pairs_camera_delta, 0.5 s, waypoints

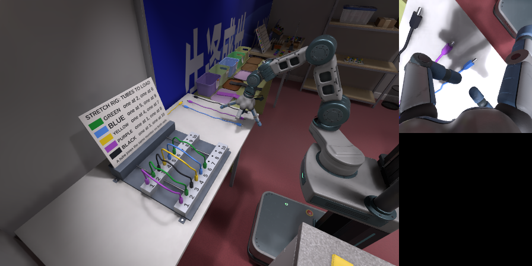R 242 -94 1107, -15 69 70, -49 56 -66, 27, tips 0 -23 127, 124 0 138, 0 23 127, -124 0 138. Base. Camera 1515, 1 -75 -66

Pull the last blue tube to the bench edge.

position x=+6 y=+54 z=+44 rotation rx=+0.0 ry=+0.4 rz=+0.3 grip=+1 thumb thumb_x=+0 thumb_y=+0 thumb_z=+0 index index_x=+0 index_y=+0 index_z=+0 middle middle_x=+0 middle_y=+0 middle_z=+0 ring ring_x=+0 ring_y=+0 ring_z=+0 | base forward=+0 left=+0 turn_left=+0.0
